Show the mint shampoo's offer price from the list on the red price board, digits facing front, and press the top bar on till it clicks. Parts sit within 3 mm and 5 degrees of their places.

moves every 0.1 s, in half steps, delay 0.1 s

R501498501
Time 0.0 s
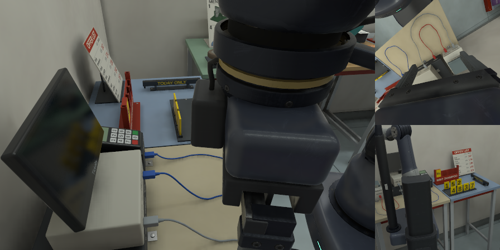C535 R511548285499600500488500401110e584480326

B500498500
B501492500
R501500504 B502484500
B503475500
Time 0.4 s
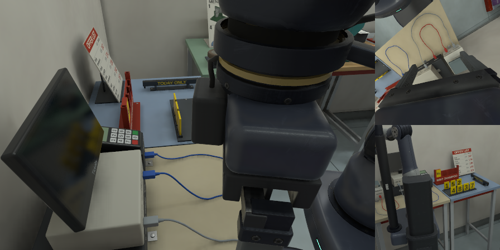C535 R511548288499600500488500401110e584480330

B504467499
B505460499
B505455499
B506448500
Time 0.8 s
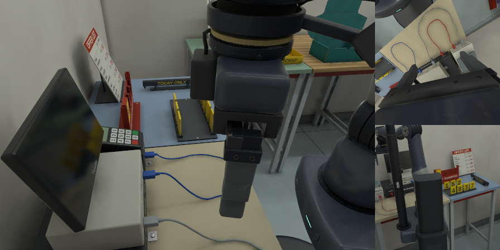C535 R511548305499600500488500401110e584480347

B507443500
B508438499
B508435499
B508433499
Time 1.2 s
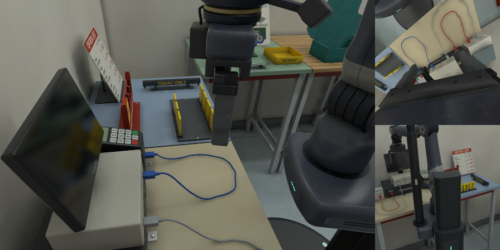C535 R511548333499600500488500401110e584480374

B508432499
B508430499
B508431499
B508432499
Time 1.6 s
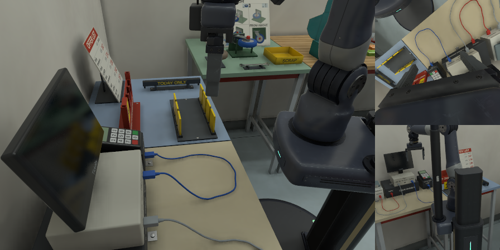C535 R511548364499600500487500401110e585480405

B508436499
B508439499
B507444499
B506448500
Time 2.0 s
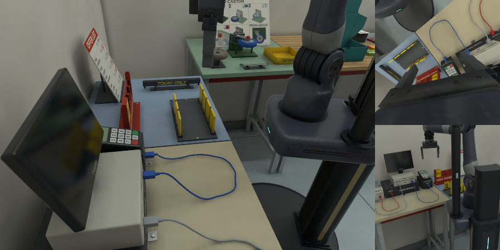C535 R511548392499600500487500401110e585480433

B505455500
B505460499
B504467499
B503475500
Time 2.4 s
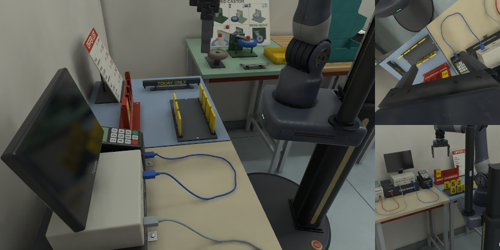C535 R511548410499600500487500401110e585480450

B502484500
B501492500
hold
hold
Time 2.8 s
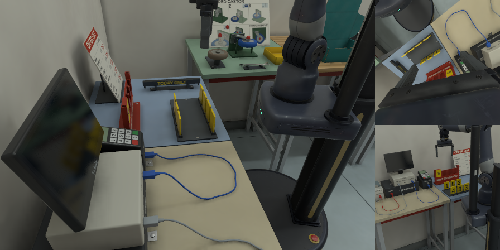C535 R511548414499600500487500401110e585480455

hold
hold
R498508504500492500460
R494518505500482500460
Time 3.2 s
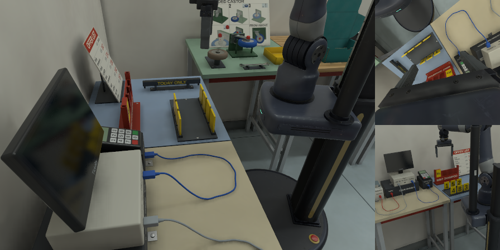C535 R511548414499600500490500401110e585480455

R488532508500468500460
R484544509500454500500
R484548509500448500500
R483550511500448500500
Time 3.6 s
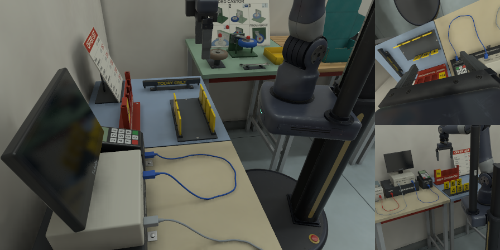C535 R508557416500600500521500402106e581481453

R483550511499448501460
R483552511499448501460
R483550511500448500460
R483552511500446500460
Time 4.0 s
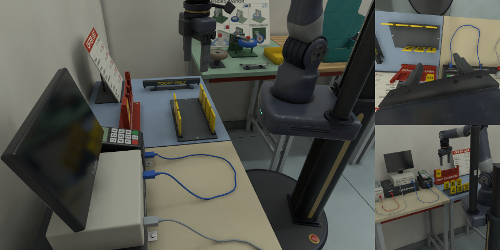C535 R504569418500600500558500418070e576482452

R483550511500446500460
R483552511500446500467
R483552511500448500500
R483552511499448501500
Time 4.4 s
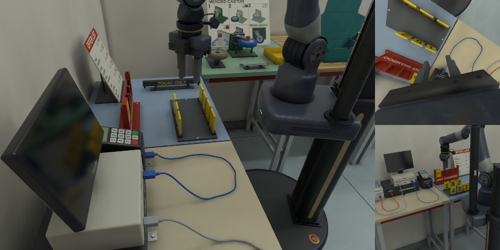C535 R499581420500600500585500448034e569485450

R481556512499446501500
R480562513500448500500
R480562511500448500500
R484558509499448501500
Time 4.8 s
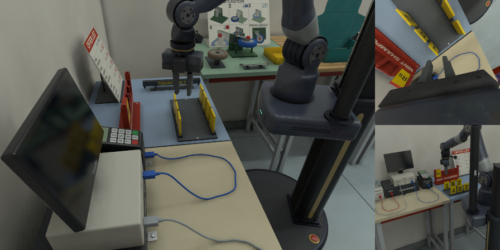C535 R495594422501600500599499486028e560489448

R488554508499452501500
R490552507500458500500
R494542505500476500500
R498530504
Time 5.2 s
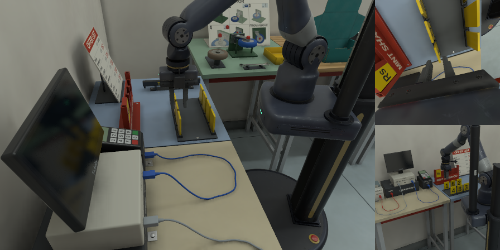C535 R492606423501600500599499516028e553493446

R501516501
hold
hold
hold
hold
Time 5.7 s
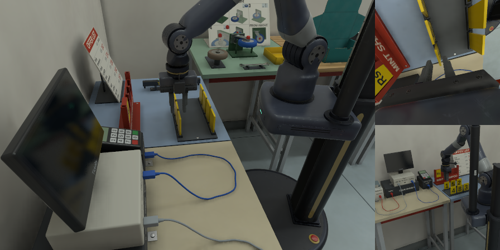C535 R492608423501600500599500516028e552494445

hold
R503498503
hold
R503498503
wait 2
R503506503
R504516502501500501491
R504526502
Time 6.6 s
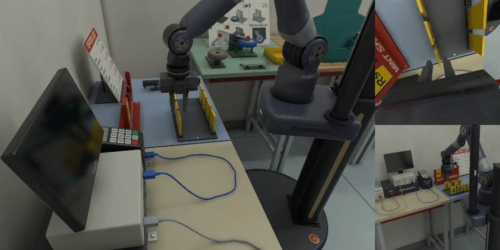C535 R493610423500600500599500516027e551494445

R504532502
R504530502
R503522500
R501508501
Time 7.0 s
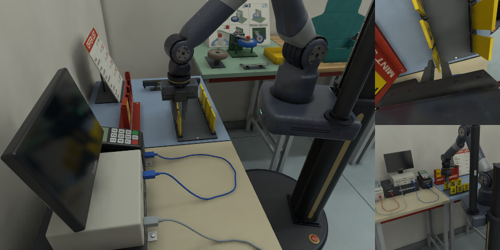C535 R493616423500600501599500516019e548497444

hold
R501498501499500501481
hold
hold
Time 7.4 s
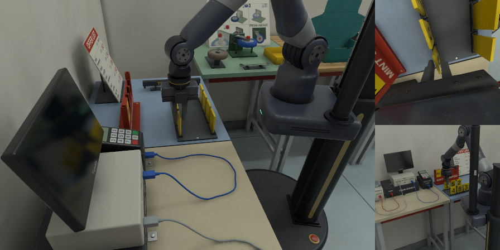C535 R493616423500600500599500516009e548497444

hold
hold
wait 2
R501486501
R501468501
